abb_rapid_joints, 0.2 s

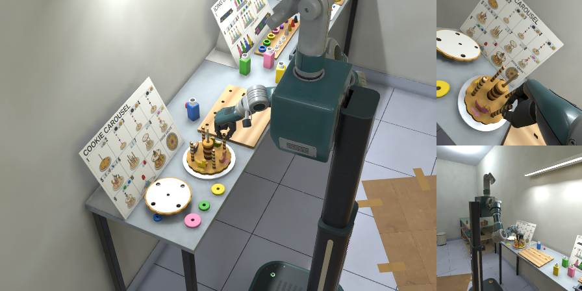R joints -21 39 -13 124 14 -53 23, 374 -193 108, 6 0 -100, 98 21 6, 0, tips 16 36 124, 17 57 126, 7 45 63, -10 43 56, -22 41 51. Torso joints 868. Base. Camera -202 1114 1530, 29 -63 -72, -92 -40 -2
MoveAbsJ [-21.5,39.2,-12.6,124.4,14.4,-52.6,22.6], vmax, fine, tool0;
g_MoveTo 0.0;
Set_thumb [15.8,36.4,124.3];
Set_index [16.5,57.0,125.5];
Set_middle [6.7,44.8,63.0];
Set_ring [-10.0,43.2,55.9];
Set_little [-21.6,41.3,51.0];
Set_torso [867.6];
Set_base [0.0,0.0,0.0];

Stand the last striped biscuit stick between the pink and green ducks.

MoveAbsJ [-21.6,39.1,-12.7,124.2,14.3,-52.3,22.5], vmax, fine, tool0;
Set_thumb [18.2,53.6,118.2];
Set_index [18.8,40.0,118.5];
Set_middle [6.7,44.8,62.8];
Set_ring [-10.1,43.5,55.6];
Set_little [-20.9,40.5,51.7];
